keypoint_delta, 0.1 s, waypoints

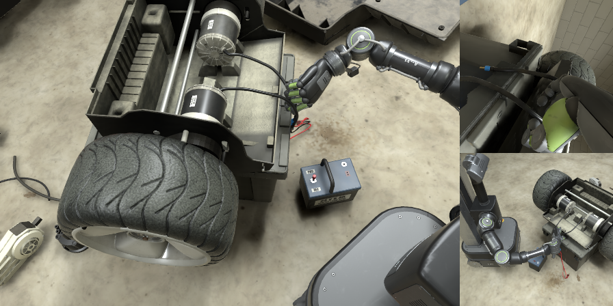R 67 761 564, -85 47 23, -26 1 -97, 16, tips 18 29 97, 20 71 98, 6 50 71, -12 46 64, -26 44 58. Camera 1119, -9 88 47, 99 10 0

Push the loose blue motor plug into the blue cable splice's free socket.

R533539478502484523497493515t500500500i500500500m500500500r500500500l500500500
